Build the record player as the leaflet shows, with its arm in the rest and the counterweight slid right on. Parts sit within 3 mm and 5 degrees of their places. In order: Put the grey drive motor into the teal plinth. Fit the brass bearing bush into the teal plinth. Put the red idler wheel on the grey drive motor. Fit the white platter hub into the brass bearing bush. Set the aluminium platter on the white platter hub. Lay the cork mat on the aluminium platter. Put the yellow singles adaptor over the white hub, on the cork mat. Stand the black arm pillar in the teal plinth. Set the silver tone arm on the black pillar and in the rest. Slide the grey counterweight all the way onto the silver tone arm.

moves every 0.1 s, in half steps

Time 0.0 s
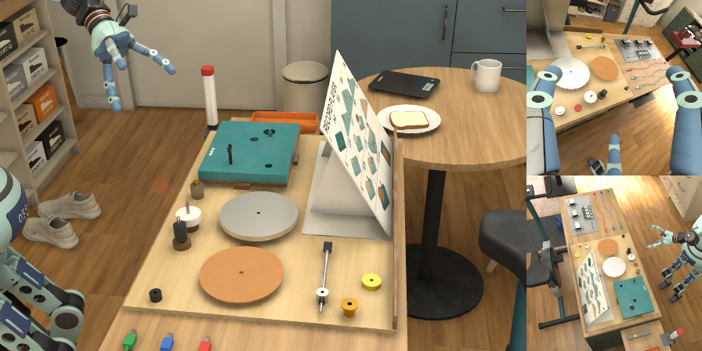C531 R425630563551553432419503441142t500418647i571541647m429541647e321555582

hold
R500492500
R503476501e500480500
R503464501e503460501
R504464500e505452501
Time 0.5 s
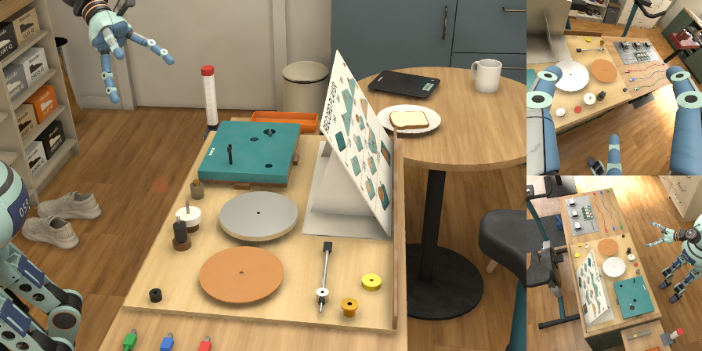C531 R425624563551553433419503441142t500418647i571541647m429541647e320551582

R503482501e505466501
R497496499e503486501
R493502500
hold
hold
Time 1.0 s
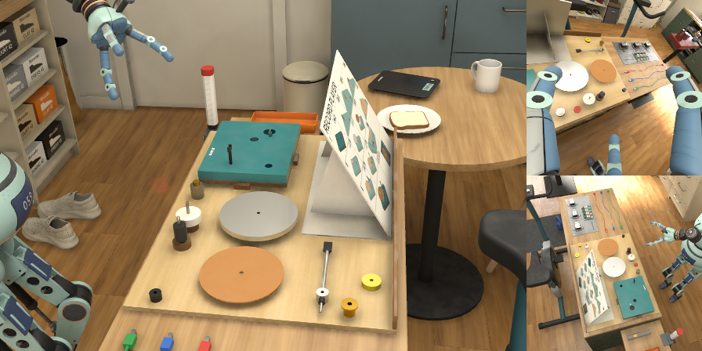C531 R425622563551553433419503441142t500418647i571541647m429541647e321546582

hold
B502500499
B510500492
B523499479
B538497466
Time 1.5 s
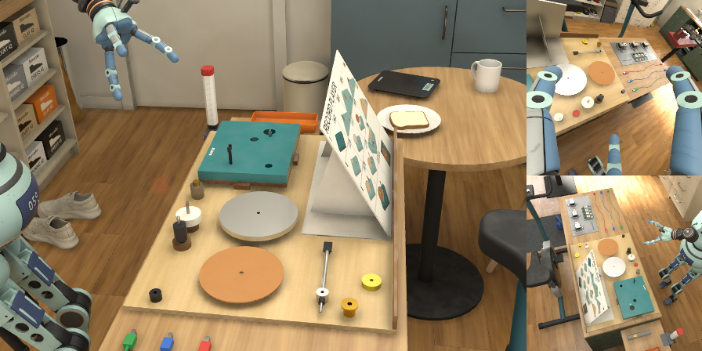C531 R430622559549553430417503444142t500418647i571541647m429541647e326547582

B550496456
B556495451
B556495450
B550496455
B541497463
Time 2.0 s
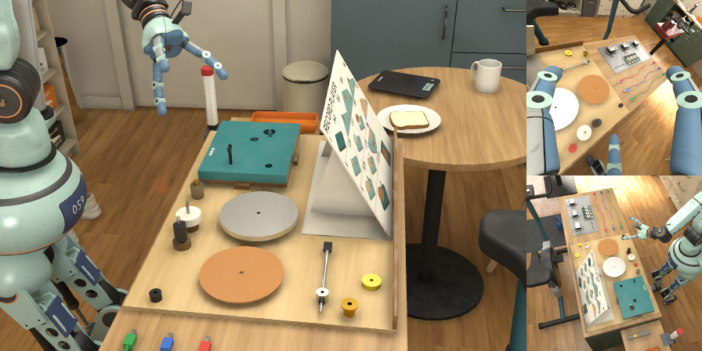C531 R455623538535553423408503460142t500418647i571541647m429541647e355546580

B527498475
B512499489
hold
hold
hold
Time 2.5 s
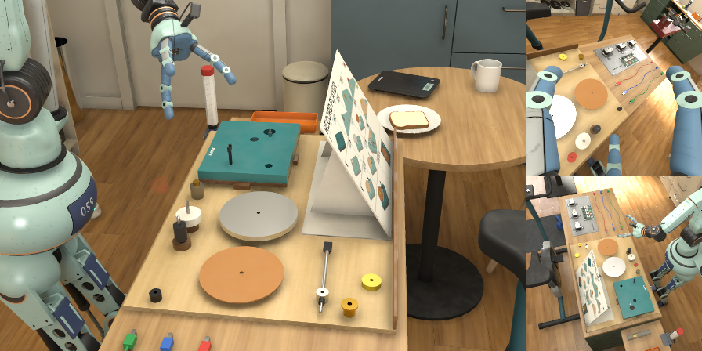C531 R457622534533553422407503463142t500418647i571541647m429541647e362547579

hold
hold
hold
hold
E506502
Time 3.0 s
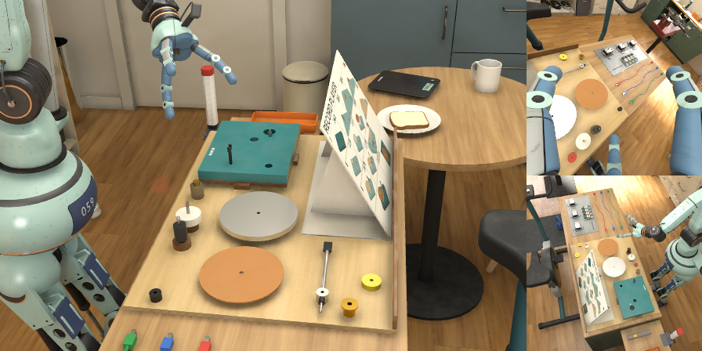C531 R457622534533553422407503463142t500418647i571541647m429541647e362546579

E527510
E556521
E580529
E585531
E567524
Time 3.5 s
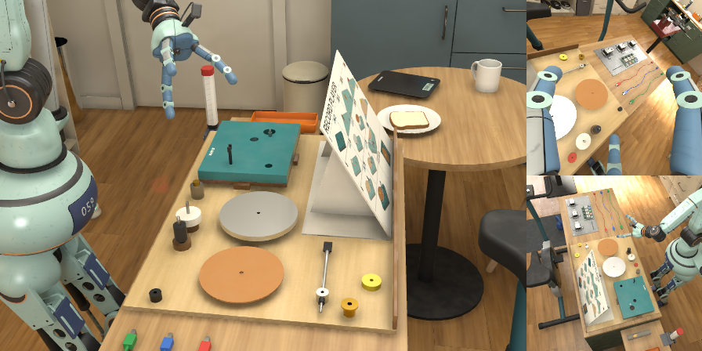C531 R458622534533553422407503463142t500418647i571541647m429541647e362546579

hold
hold
hold
hold
hold
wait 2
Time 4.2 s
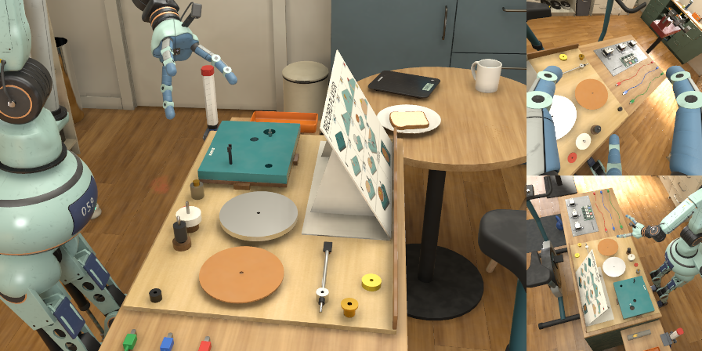C531 R458622534533553422407503463142t500418647i571541647m429541647e362546579

R533490515503498497500
R567482533506496493500
R586478543508494493500
R592474547510494492500
R594476546509496490500
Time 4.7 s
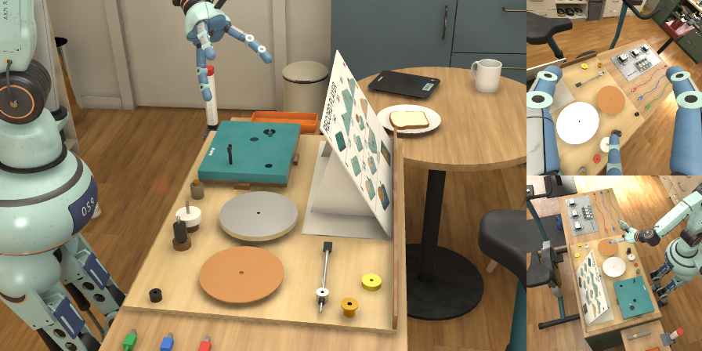C531 R475618542538556426409510461142t500418647i571541647m429541647e372548580

R596478546509496490500
R598482547510494492500
R599488549510494492500
R597494549510496492500
R597498549512496491500
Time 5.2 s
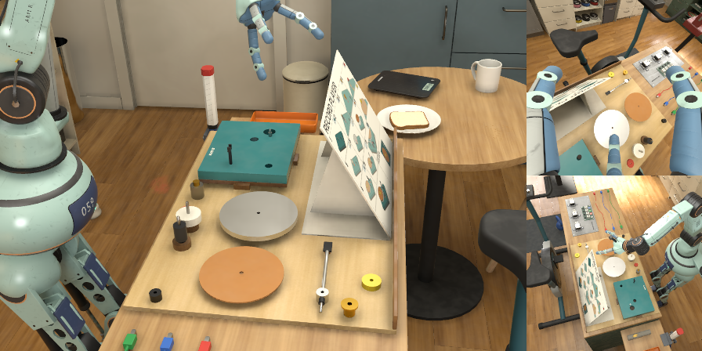C531 R502614556544560433411520459142t500418647i571541647m429541647e392553583

R599504549512496491500
R596508548510496492500
R596514546510496492500
R596520546509496490500
R596524548509496490500
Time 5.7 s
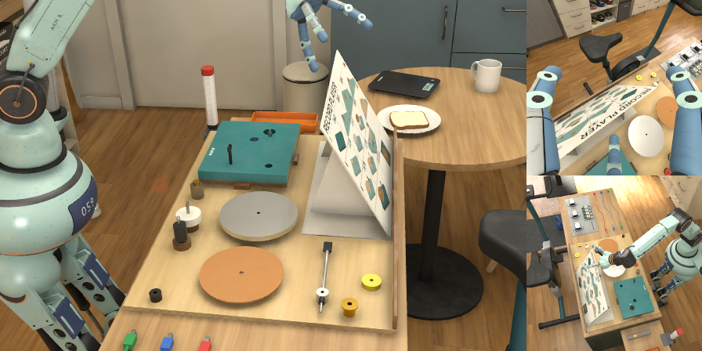C531 R532617570550563441414531460142t500418647i571541647m429541647e414566589

R594524546511496490500
R588524542510496488500
R575520536508496488500
R544512520
R515504505503498497500
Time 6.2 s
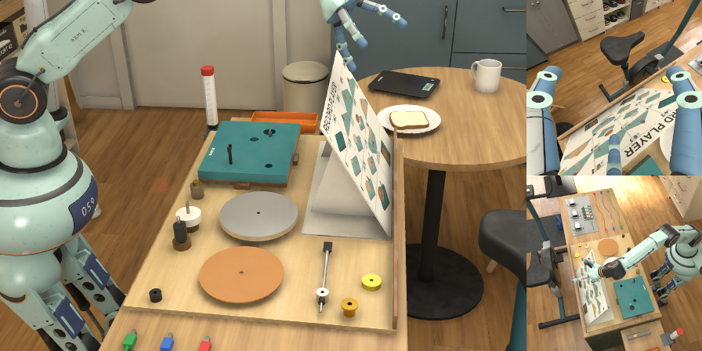C531 R550622579556563447417540460142t500418647i571541647m429541647e430584595

R499498498501498497500
hold
R500500500
R498500501502502499500t500505500i495497500m505497500
R480498497513506500500t500512500i490494500m510494500
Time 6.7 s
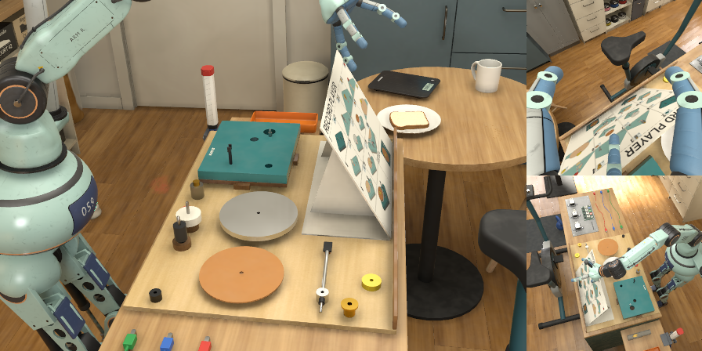C531 R550622579557563448418541461142t500419647i570540647m430540647e429583594

R459498492526512501500i490494500m510494500
R450498491530516502500t500509499i491495499m509495499
R450502491532518501500t500506500i491495500m509495500
R450506493533518503500t500506500i490495500m510495500
R453508494533520503500t500506500i490494500m510494500
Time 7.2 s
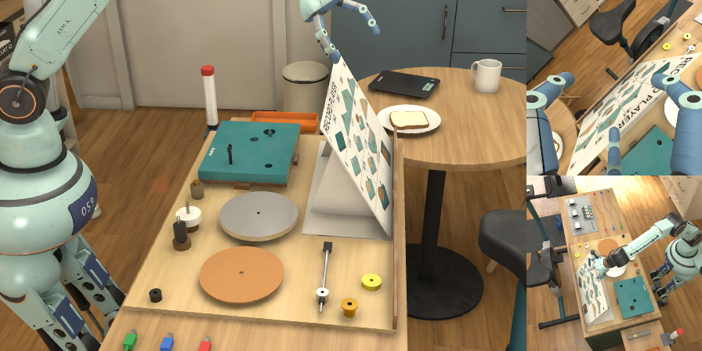C531 R536623577549578461414549488108t500435647i552530647m448530647e420572589

R455512493531520503500t500507500i490494500m510494500
R455514493531520503500t500507500i490494500m510494500
R456516495531522503500t500508500i490494500m510494500
R456518495530522506500t500508500i490494500m510494500
R457520494530524506500t500509500i490494500m510494500
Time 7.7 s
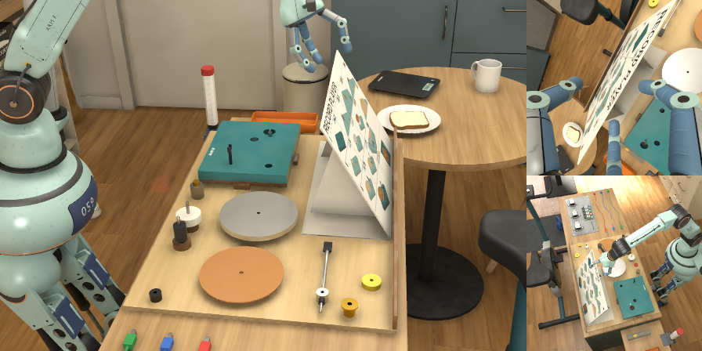C531 R523628576540588476413545521077t500447647i538522647m462522647e412565584

R460522496528524507500t500509500i489494500m511494500
R460524496528524507500t500511500i495497500m505497500
R461524497528524507500t500512500i495497500m505497500
R461524497526526507500t500512500
R463526497524526508500t500503499i493496498m507496498
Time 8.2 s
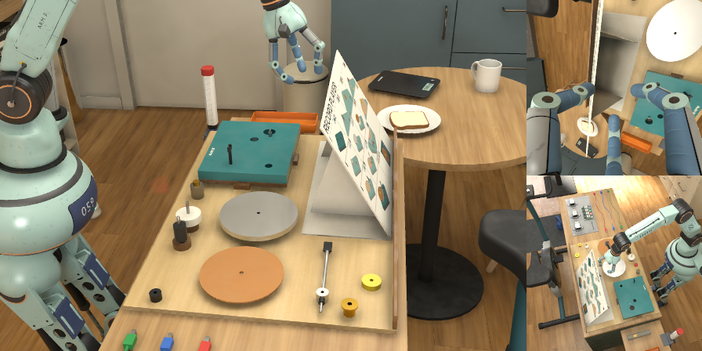C531 R512635576531595492420531551053t500464647i529517647m471517647e407561580

R464528496524526508500t500515495i479488491m521488491
R464528496524526508500t500505499i494497498m506497498
R463528497524526508500t500515497i487492495m513492495
R463528499524526508500t500496503i512507505m488507505
R465528498525528510500i511506504m489506504
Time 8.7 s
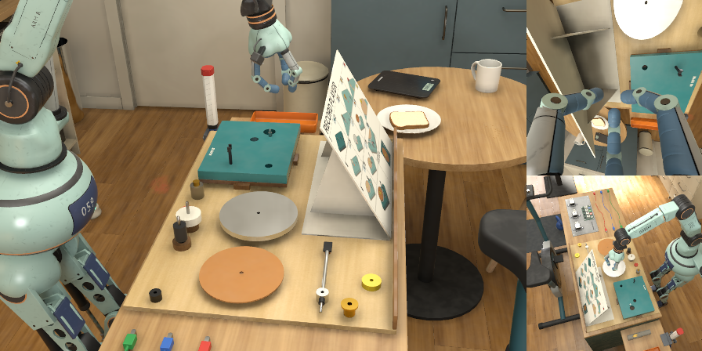C531 R503642576525597505433513573025t500475644i516509643m484509643e403559577

R467528497523528511500
R466528495521528511500
R465528498521528511500
R467526497521528511500
R467526497521528511500
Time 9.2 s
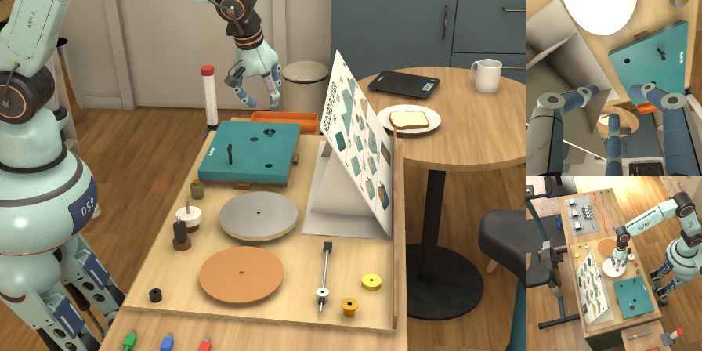C531 R492650575519596522458488590048t500468647i528516647m472516647e401558574

R467526497521528511500
R468528499519530512500
R468526499519530512500
R467526497519530512500
R469526497519530512500
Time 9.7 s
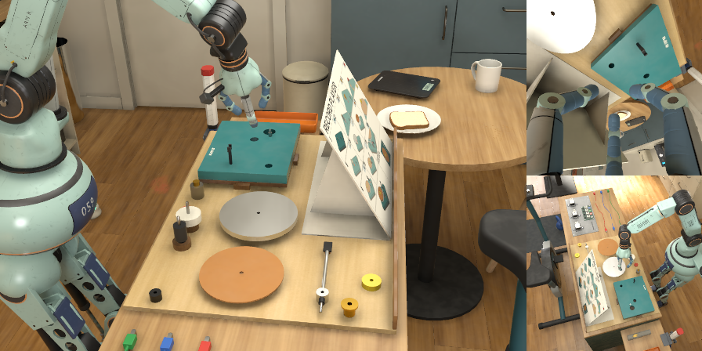C531 R483658575517592535487467594048t500468647i528516647m472516647e399557571

R470524498517528513500
R470524498517528513500
R470524498517530513500
R470526498518530515500
R470524498518530515500
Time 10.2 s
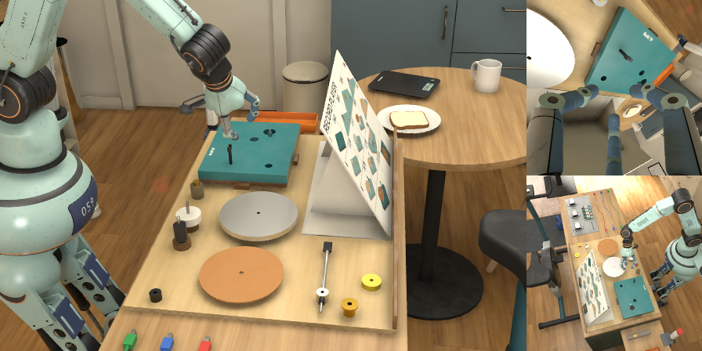C531 R475665575517587546519451585048t500468647i528516647m472516647e398557569

R470524498516530513500
R471524498516530513500
R470524498516530515500
R471522498516528515500
R471522498516530515500
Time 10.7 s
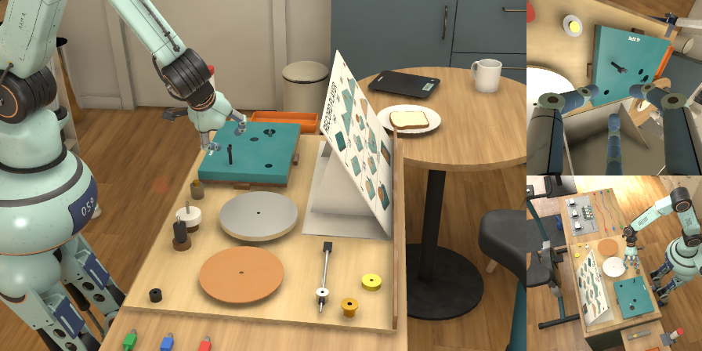C531 R467671575520582554548444568048t500468647i528516647m472516647e398557566

R471524498516530515500
R470524498514530516500
R470524500514530516500
R472524500514530516500
R472522500514530516500
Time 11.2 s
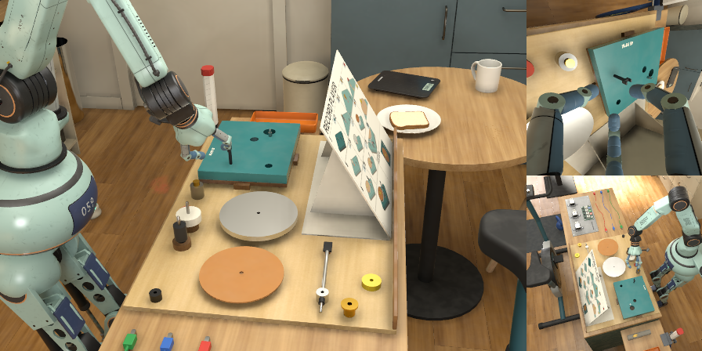C531 R459677575525577559572445541048t500468647i528516647m472516647e399558563

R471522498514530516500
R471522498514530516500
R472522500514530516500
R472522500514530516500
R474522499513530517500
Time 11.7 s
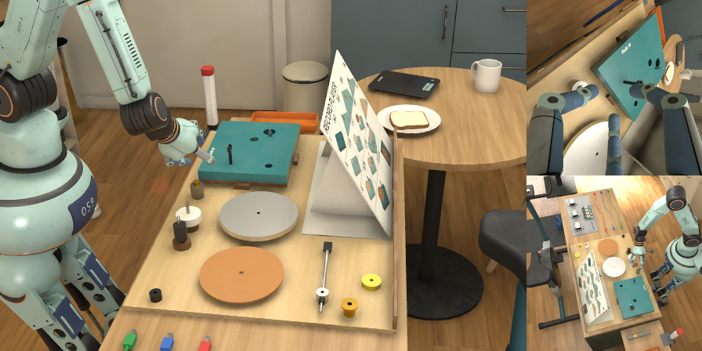C531 R452683575531573561587452514048t500468647i528516647m472516647e400560559

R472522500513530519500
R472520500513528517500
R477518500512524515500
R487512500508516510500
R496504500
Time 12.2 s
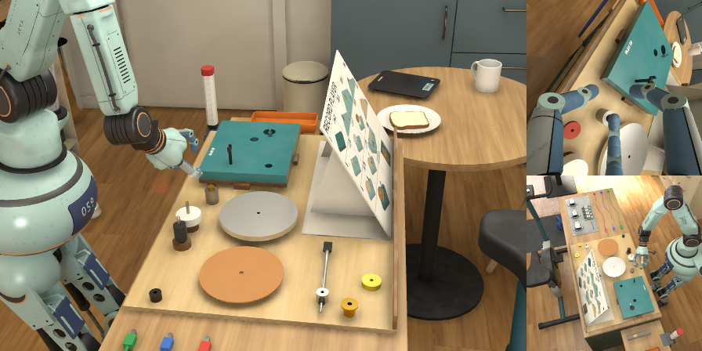C531 R446688575535571561593465487048t500468647i528516647m472516647e401562555

hold
hold
R509502497498514501500
R519504493496528501500
R524506491495534504500
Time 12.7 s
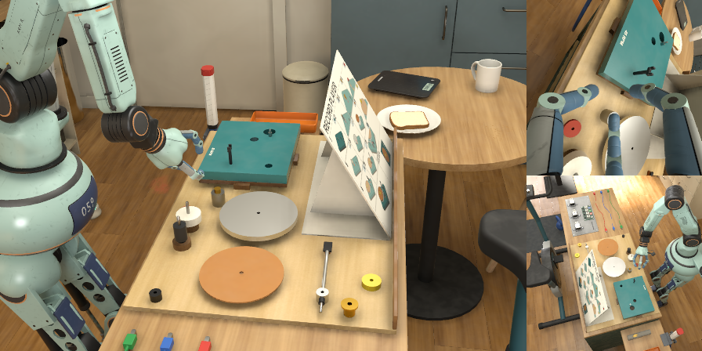C531 R448688574541572556591465478048t500468647i528516647m472516647e400561557

R526508490494536507500
R526508490493536505500
R526508488493536505500
R527508488494534507500
R526506490496530506500
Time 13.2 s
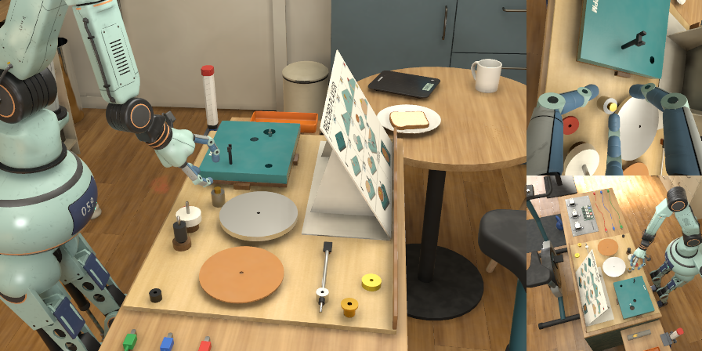C531 R457691570553577534580468448048t500468647i528516647m472516647e400560562

R516504496497518503500
R504500499
hold
hold
R516516490499500498500
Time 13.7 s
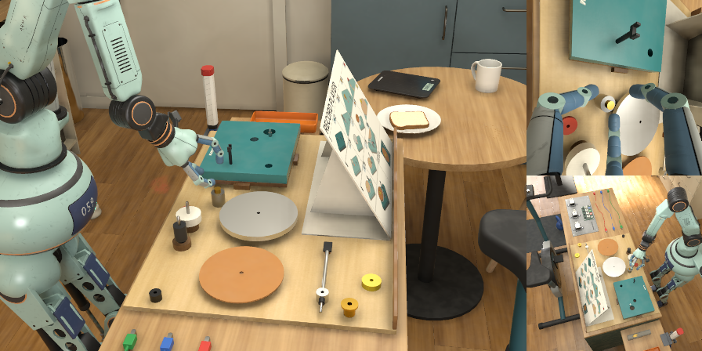C531 R458691569554578531577468445048t500468647i528516647m472516647e400559563

R527530481
R525534482
R517532487
R509530495
R504526499
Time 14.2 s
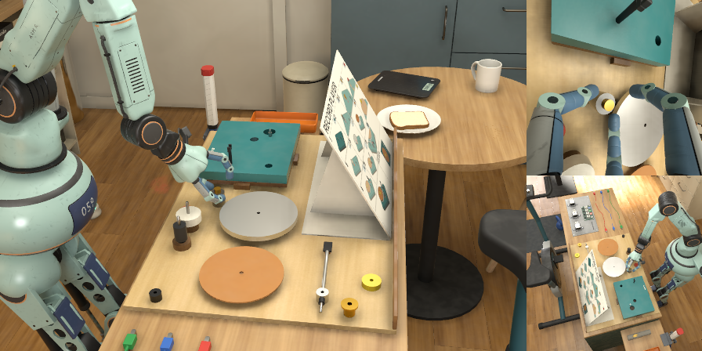C531 R463699566555578531577468445048t500468647i528516647m472516647e410567558

R500514500
hold
hold
hold
Rt500506500i496498500m504498500
hold
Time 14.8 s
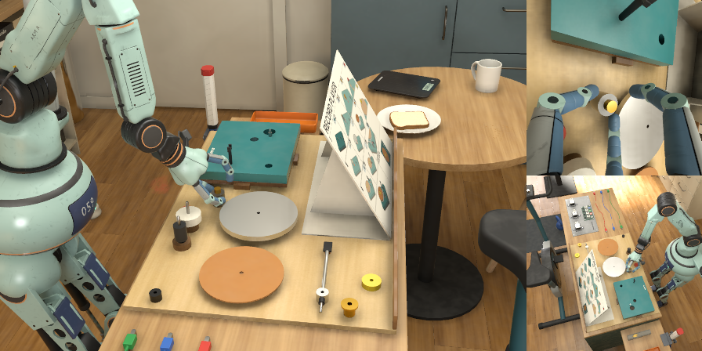C531 R463701566555578531577468445047t500469647i527516647m473516647e412568557

Rt500506500i496498500m504498500
Rt500506500i496498500m504498500
Ri496498500m504498500
Rt500501500i496498500m504497500
Rt500504498i497498498m504497498
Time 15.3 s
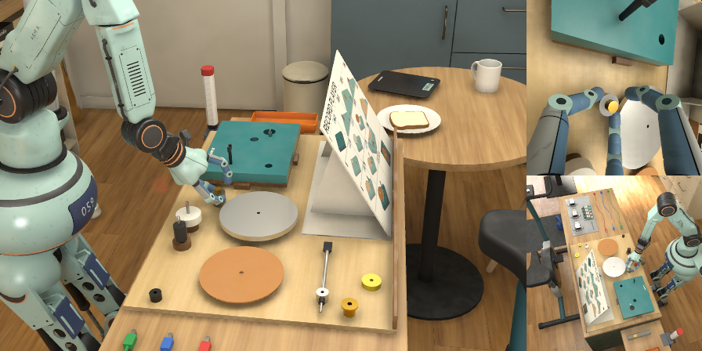C531 R463701566555578531577468445034t500475647i521512647m477514647e412568557

Rt500507497i494496497m508494496
R501496502t500508497i494497497
R506472504501498497500t500504498i499499499m504496498
R513446512501496497500i502501501m502496499
R530434529500488496500t500503499
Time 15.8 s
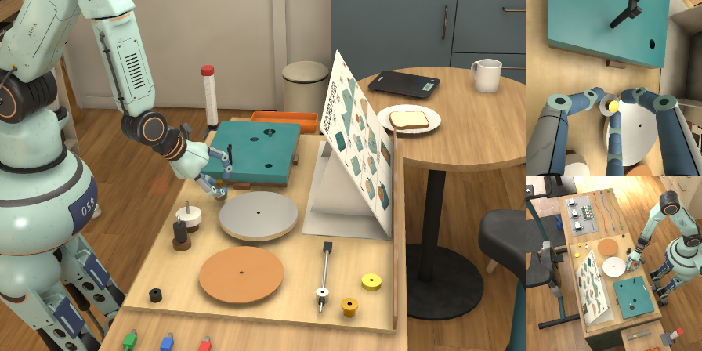C531 R464695567555577532577467445030t500476646i517510644m479514646e407564560

R548434548502480493500t500504498i501501500m503495498
R557444562503476490500t500505498i499500499m505495497
R560448571503474490500t500506498i498499499m506494497
R559454578502472493500t500506498i497498499m507494497
R555462584500472496500t500507498i497498499m507493497
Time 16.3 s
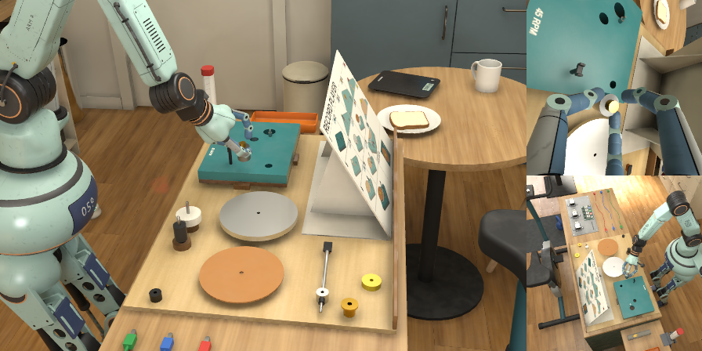C531 R479680585552573545585462463029t500476646i516510644m478514646e403560569

R551470592501472497500i497498499m508493496
R548474595501472497500m507492496
R542482597499472498500
R537490601498472501500
R529502602497474503500
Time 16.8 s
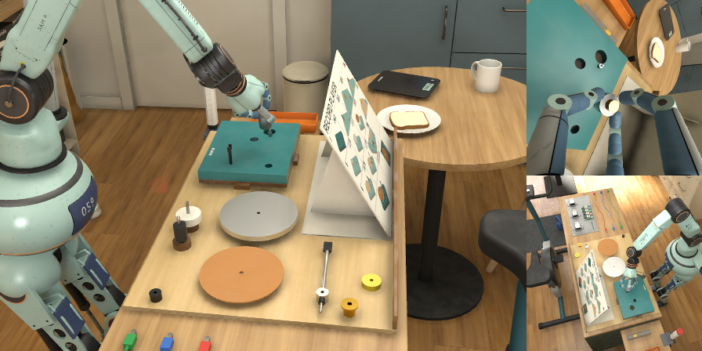C531 R492674612539573556591461488027t500476647i514508643m479514646e410563578

R521514603498476505500
R508532591496478508500
R499548573495482510500
R497556544496490508500
R498550518499496503500
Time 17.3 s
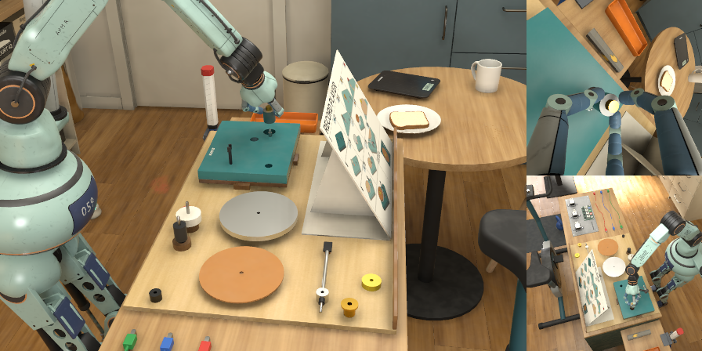C531 R494684634522578558595468506027t500476647i514508643m479514646e421572587

R498528505
hold
Rt500508497m506491497
hold
R501500497
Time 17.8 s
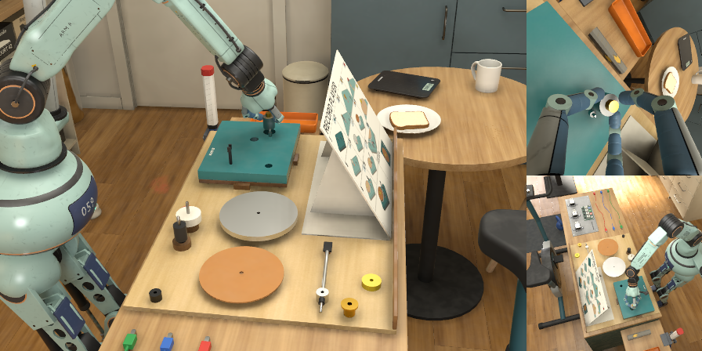C531 R494688635522578559595468506027t500477647i514508643m479513646e423574588

R499504498
R499508498503500501500
R500512500
R500512500
R498514501
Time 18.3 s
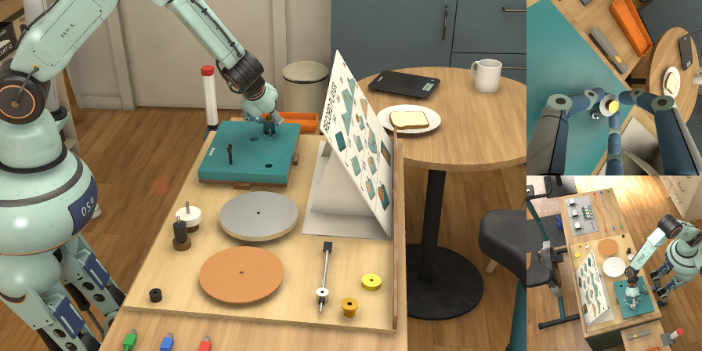C531 R494690634522577560595469506027t500477647i514508643m478513646e424576588

R499516498
R500518500
R500518500
R500516500
R500516500
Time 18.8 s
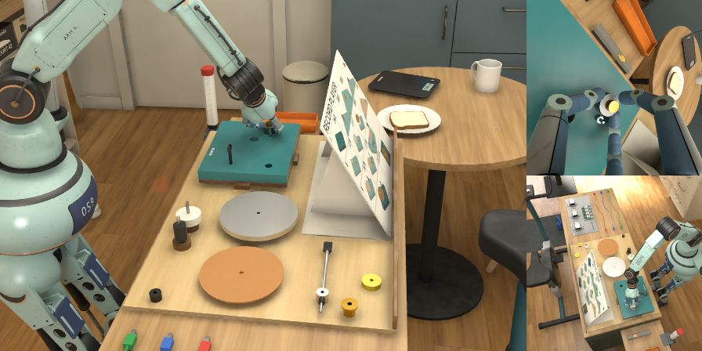C531 R493695634522577560595469506027t500477646i514508643m478513646e427579588

hold
hold
Rt500505498m505493497
R500500500t500502499m502498499
Rt500499500i501501500m499501500
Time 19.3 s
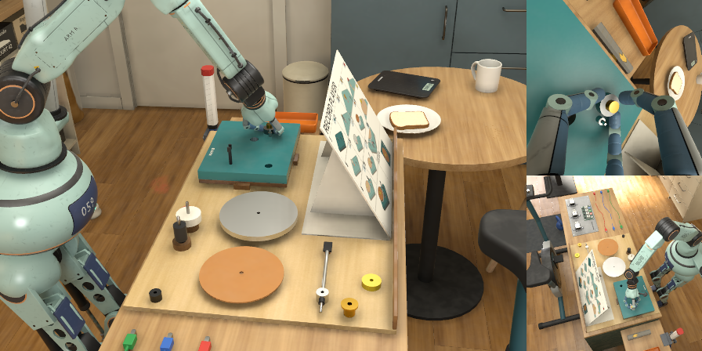C531 R493696634522577560595469506027t500477646i514508643m478514646e427579588

R500496500t500497500i503502500m497501500
R500472500t500494500i505503500m496502500
R500448496t500491500i510506502m493503500
R499444475499508503500t500493500i510506503m496501500
R500454449498516505500i509505503m498500500
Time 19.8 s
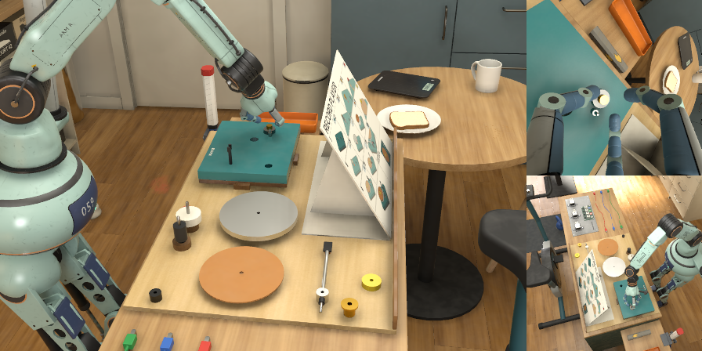C531 R493688632523578559595469504044t500468646i522513645m472517646e422574587

R503472422496524508500t500499500
R503492405495530510500
R502502397495532510500
R501506397496532508500i501501500
R502506395496534506500
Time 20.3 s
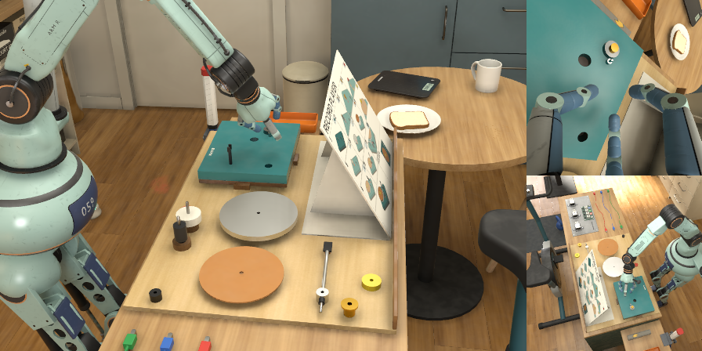C531 R494685606531581549595477479048t500467646i527516646m472517646e417569577

R501506393496536508500
R502506397496534508500
R502508397496532506500
R501508397497534503500
R501506397497534503500
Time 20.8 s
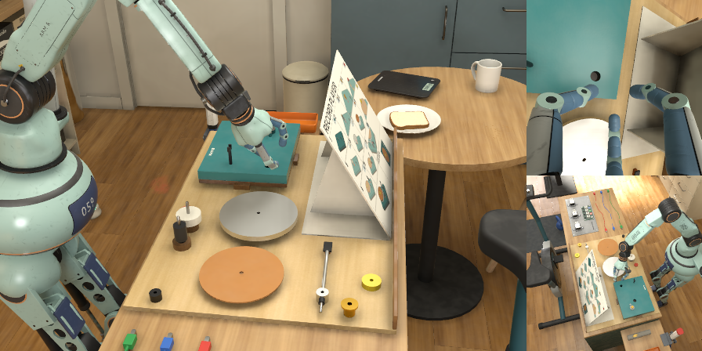C531 R495686577541584535584481449049t500467646i528516646m472516646e414567568

R502506397497532503500
R504508394497534503500
R504508396496534501500
R504506396496532501500
R509506398496530500500
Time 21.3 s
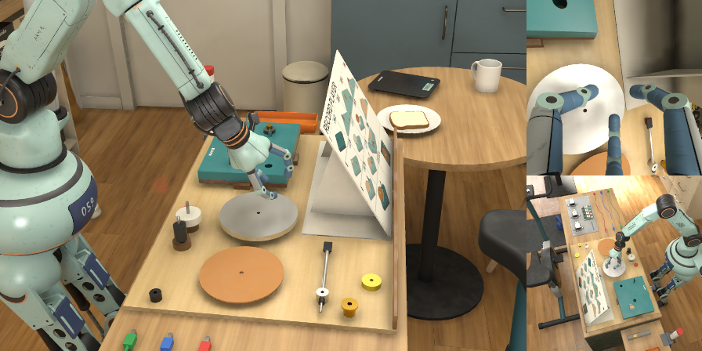C531 R495688547547586520565481426049t500467646i528516646m472516646e414569559

R515506396495530498500
R519506397497530497500
R524506397496530495500
R530506402495528493500
R538506401495526491500
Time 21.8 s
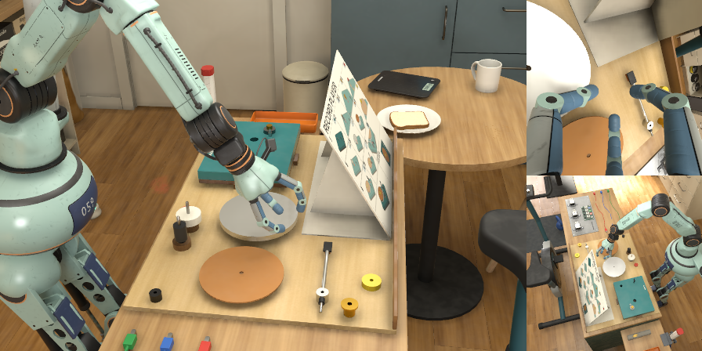C531 R500690521553585505544478413049t500467646i528516646m472516646e416575549

R544506407495522491500
R549504407494522489500
R552504410493522488500
R555504412493520488500
R557504413493520488500
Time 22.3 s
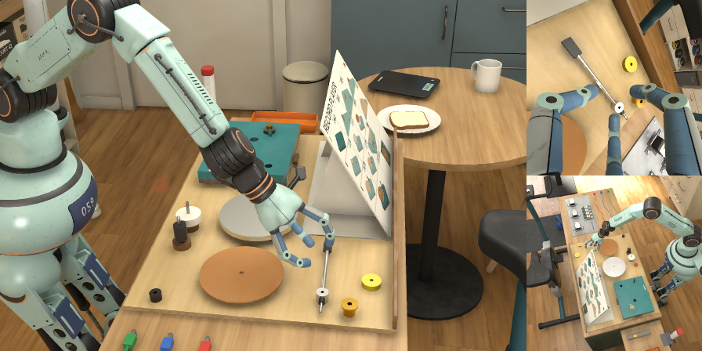C531 R514691492560579488520470407049t500467646i528516646m472516646e422587540

R560504414493518486500
R554504420492516484500
R547504431494514485500
R530500461497508491500
hold
